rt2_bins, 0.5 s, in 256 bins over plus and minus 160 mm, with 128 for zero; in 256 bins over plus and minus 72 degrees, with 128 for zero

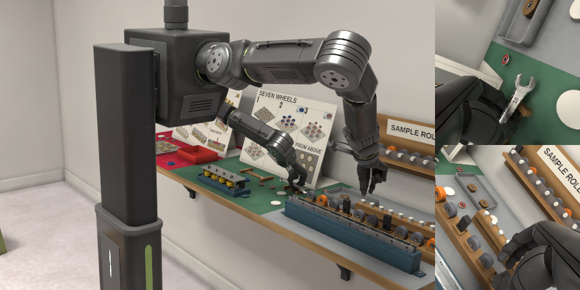R 401 -380 151, 0 0 -100, 96 29 0, 16, tips 12 25 104, 20 54 105, 5 54 106, -8 33 55, -18 33 50. L 520 10 16, 1 32 -95, -98 18 5, 0, tips 13 -38 101, 20 -45 103, 5 -45 104, -8 -35 47, -18 -32 46. Base. Camera -705 -1219 640, 57 78 -27, 81 -59 1

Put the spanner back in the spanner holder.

0 128 128 128 128 128 128 203 128 128 128 128 128 128 128 128 128 128 128 128 128 128 128 128 128 128 128 128 128 172 127 145 133 129 113 130 128 115 131 128 128 132 127 127 131 128 128 128
